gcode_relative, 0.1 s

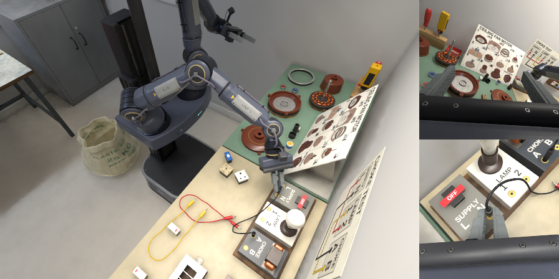R 697 -122 88, 48 -43 -76, -66 -75 0, 11. L 237 388 282, 99 -13 -7, -9 -90 43, 110. Base. Camera 750 -560 876, -39 47 -79, 80 60 -4

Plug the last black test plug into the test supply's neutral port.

T1 G91 G1 X-0.1 Y0.4 Z-1.4 A0.0 B0.0 C0.0 S0.0
